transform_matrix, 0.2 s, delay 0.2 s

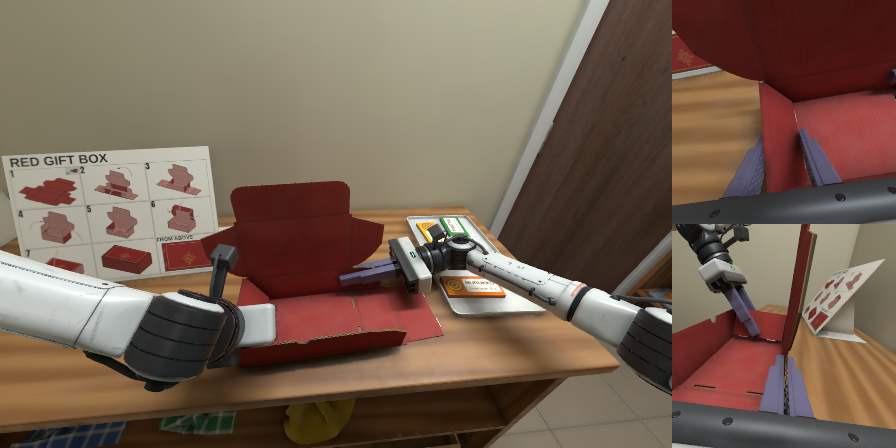R 527 -84 45, 0 99 -17, 100 0 0, 3. L 449 104 34, 58 -1 -82, -2 -100 0, 44. Base. Camera 157 -12 451, 81 -11 -57, -14 -99 0
right matrix: 0.002 1.000 -0.004 0.527 0.165 0.004 0.986 -0.084 0.986 -0.002 -0.165 0.045; gripper: 0.003
left matrix: 0.816 -0.018 0.578 0.449 -0.016 -1.000 -0.009 0.104 0.578 -0.001 -0.816 0.034; gripper: 0.044
base: 0.000 0.000 0.000

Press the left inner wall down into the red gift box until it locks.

right matrix: 0.000 1.000 -0.003 0.527 0.169 0.003 0.986 -0.083 0.986 0.000 -0.169 0.042; gripper: 0.000
left matrix: 0.818 -0.021 0.575 0.450 -0.016 -1.000 -0.014 0.109 0.575 0.002 -0.818 0.023; gripper: 0.000
